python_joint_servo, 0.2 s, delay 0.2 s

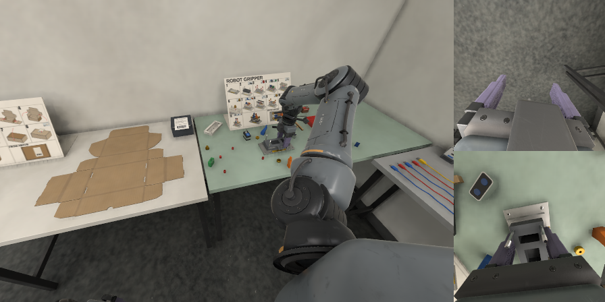R joints 49 122 -107 69 -45 37 29, -60 -824 833, 0 0 -100, -34 94 0, 58. L joints 27 -12 -37 83 18 -114 22, 487 -49 774, 0 0 -100, 0 -100 0, 94. Torso joints 309. Base. Head -84 44. Camera 168 -82 1447, 7 -72 -69, -99 -10 0
right.servo_j([0.852, 2.135, -1.860, 1.203, -0.777, 0.642, 0.508])
right.gripper.move(0.058)
left.servo_j([0.478, -0.218, -0.647, 1.456, 0.315, -1.982, 0.378])
left.gripper.move(0.094)
torso.move(0.309)
base.move(0.000, 0.000, 0.000)
head.move(-1.466, 0.766)

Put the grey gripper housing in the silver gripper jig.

right.servo_j([0.847, 2.136, -1.856, 1.203, -0.779, 0.644, 0.507])
right.gripper.move(0.074)
